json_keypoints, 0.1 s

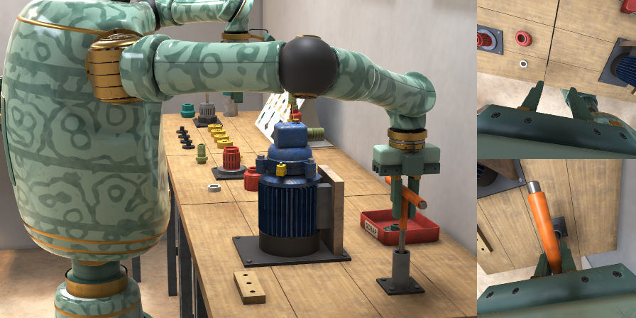R 564 -235 148, 0 0 -100, 100 -1 0, 16. L 344 327 279, 0 -1 -100, -1 -100 1, 49. Base. Camera 56 -1556 582, 15 96 -23, 99 -15 -1
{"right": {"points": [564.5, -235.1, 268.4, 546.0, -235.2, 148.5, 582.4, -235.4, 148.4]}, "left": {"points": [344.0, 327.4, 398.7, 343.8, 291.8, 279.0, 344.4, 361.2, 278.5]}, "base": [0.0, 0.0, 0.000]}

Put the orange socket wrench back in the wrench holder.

{"right": {"points": [564.0, -236.3, 262.9, 533.5, -235.1, 143.0, 593.9, -235.5, 142.8]}, "left": {"points": [343.5, 327.8, 398.8, 343.4, 292.2, 279.1, 344.0, 361.6, 278.5]}, "base": [-0.1, 0.0, 0.000]}
